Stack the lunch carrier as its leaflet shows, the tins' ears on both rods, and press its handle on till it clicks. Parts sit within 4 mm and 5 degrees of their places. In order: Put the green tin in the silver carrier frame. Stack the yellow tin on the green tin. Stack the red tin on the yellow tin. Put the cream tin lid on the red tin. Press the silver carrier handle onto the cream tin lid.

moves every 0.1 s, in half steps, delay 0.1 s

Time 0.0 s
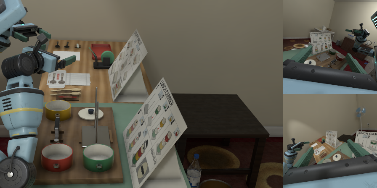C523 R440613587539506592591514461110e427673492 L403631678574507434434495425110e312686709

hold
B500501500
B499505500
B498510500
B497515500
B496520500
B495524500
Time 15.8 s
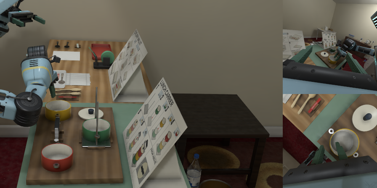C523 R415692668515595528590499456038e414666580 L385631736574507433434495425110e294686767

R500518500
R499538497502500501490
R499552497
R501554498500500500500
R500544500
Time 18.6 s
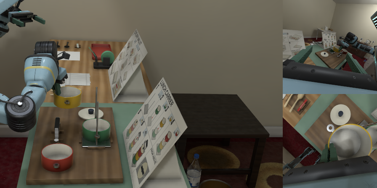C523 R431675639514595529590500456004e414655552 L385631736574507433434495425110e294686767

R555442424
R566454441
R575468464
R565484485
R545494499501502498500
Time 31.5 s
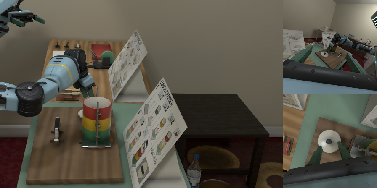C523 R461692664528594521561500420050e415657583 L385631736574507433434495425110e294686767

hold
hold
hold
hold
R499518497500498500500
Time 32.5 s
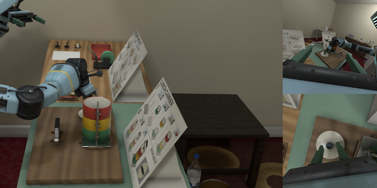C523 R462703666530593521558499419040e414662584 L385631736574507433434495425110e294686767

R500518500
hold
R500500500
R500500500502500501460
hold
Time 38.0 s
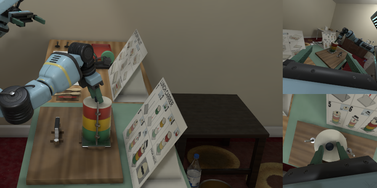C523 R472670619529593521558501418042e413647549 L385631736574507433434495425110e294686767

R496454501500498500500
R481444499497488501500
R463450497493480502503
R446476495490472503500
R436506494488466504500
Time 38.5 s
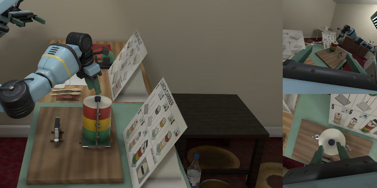C523 R467658618527594521566498425045e413641549 L385631736574507433434495425110e294686767

R435524491487464506500
R434524493487464506500e491498473
R434522493489464507500e489488471
R433520492489464507500e490490475
R435524491487464506500e490486479
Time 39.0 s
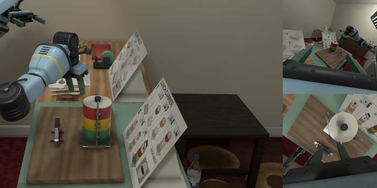C523 R449664616516597517587495451045e410641541 L385631736574507433434495425110e294686767

R441526493487464506500e492488482
R451536493487466506500
R462544494489466507500
R474550495489464507500
R485558494487464506500
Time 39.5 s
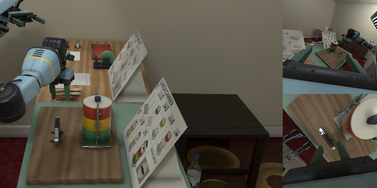C523 R436672615507599510598495479045e409641539 L385631736574507433434495425110e294686767

R492560497487466506500
R496558499490468505500
R499548497492474504500
R501532498495484502500
R500516500497492501500
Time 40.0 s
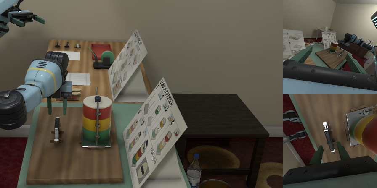C523 R434688613501600501599499511045e410649541 L385631736574507433434495425110e294686767

hold
R500500500
hold
R500504500
R498520499
R499538497498500499489
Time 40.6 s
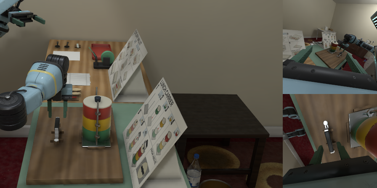C523 R434689614500600500599500513045e410649541 L385631736574507433434495425110e294686767

R499552497
R499556497
R501548498
R500534500
R500518500
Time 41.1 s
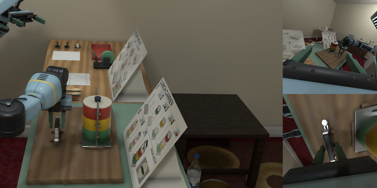C523 R434702613501600499599500513034e409655540 L385631736574507433434495425110e294686767

hold
hold
R500500500501500498466
hold
hold
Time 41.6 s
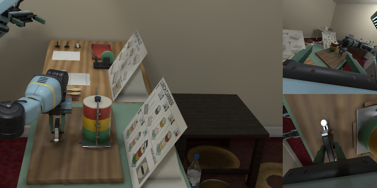C523 R434704613501600499599499513018e409656540 L385631736574507433434495425110e294686767

hold
hold
hold
R499480502
R499456502
R504430501e506462507
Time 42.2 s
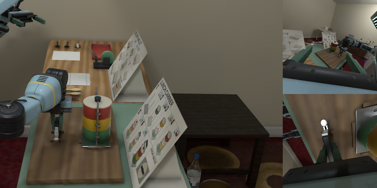C523 R434699613501600500599499513018e409654540 L385631736574507433434495425110e294686767

R508414503e507450509
R518404504499500502500e508434514
R528404506e506422519
R544410508e503418522
R557416508e505432532
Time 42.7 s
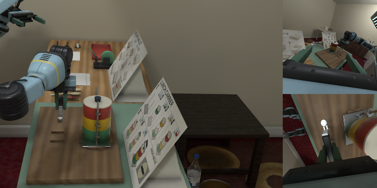C523 R438678614501600499599500513018e411641543 L385630736574507433434495425110e294686767

R569428510e504442542 Le499500502
R575432510e503444550
R577440511e504456559
R571448509501500498500e505468562
R553464507e503480550
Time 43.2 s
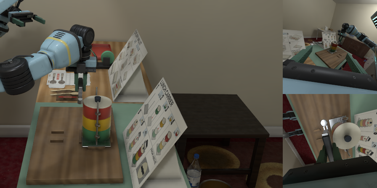C523 R457659617500600499599500513018e412625556 L385631736574507433434495425110e294685767

R535476504e500486534
R518488502
R508494501
hold
hold
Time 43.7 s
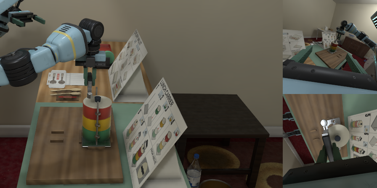C523 R464655618501600499599499513018e413621564 L385631736574507433434495425110e294685767

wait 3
R517502500
R532504501
R537508503499502502500
R533510504
R521512501
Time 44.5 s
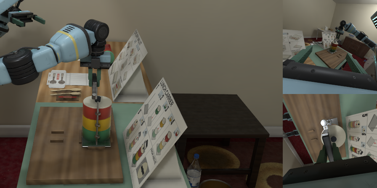C523 R469655618500600499599500513018e413622570 L385631736574507433434495425110e294685767

R509516499
R503518499
R500516500
R500510500
hold
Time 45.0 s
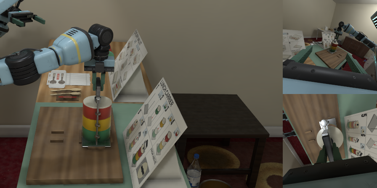C523 R472660618500600499599500513018e414624572 L385631736574507433434495425110e294685767

hold
hold
R500506500
R500514500
R500518500
R502524501
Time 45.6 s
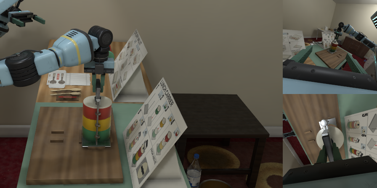C523 R472661618501600499599499512018e414625570 L385631736574507433434495425110e294685767

R503530499
R503536499
R503536499
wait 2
R503526499
R503514499
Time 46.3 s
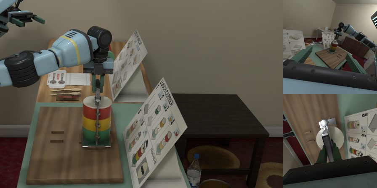C523 R472661618501600499599499512018e414625570 L385631736574507433434495425110e294686767

R503504499
R503494499
R503492499
hold
hold
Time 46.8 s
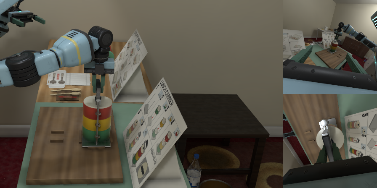C523 R472661618500600499599501512018e414625571 L385631736574507433434495425110e294685767

R498496499
R500500500500500500523
hold
R500500500
hold
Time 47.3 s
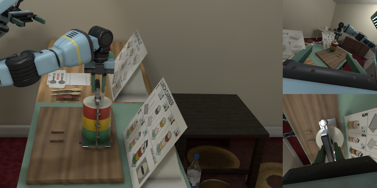C523 R472661618500600499599500512033e414625571 L385631736574507433434495425110e294685767

R500500500
R500482500
R497460501501500498500
R485442499500500494500
R474438497500500489500
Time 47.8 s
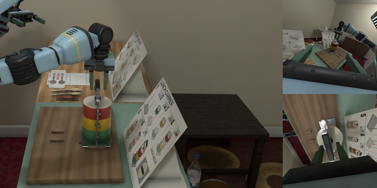C523 R472655618501600499599499512041e413621571 L385631736574507433434495425110e294685767

R464456493502500484500
R455482494503500480500
R450498492504500478500
R443498492503500475500
R437496492503500474500
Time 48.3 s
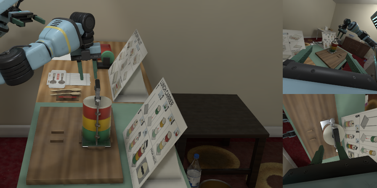C523 R462648617516599501598484512041e410618556 L385631736574507433434495425110e294685767

R444496495505500476500
R461498496504500484500
R482500498500500494500
hold
R500502500500500500500
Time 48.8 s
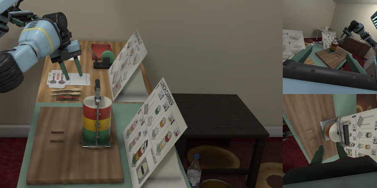C523 R450647615534594503593466512041e406618544 L385631736574507433434495425110e294685767

hold
R500500500
hold
hold
hold
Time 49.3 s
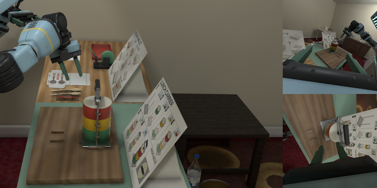C523 R450647615534594503593466512041e406618543 L385631736574507433434495425110e294685767

hold
hold
hold
hold
hold
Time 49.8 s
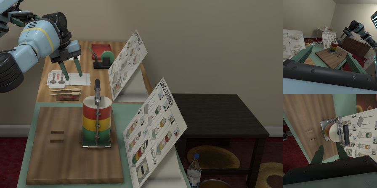C523 R450647615534594503593466512041e406618544 L385631736574507433434495425110e294685767

done
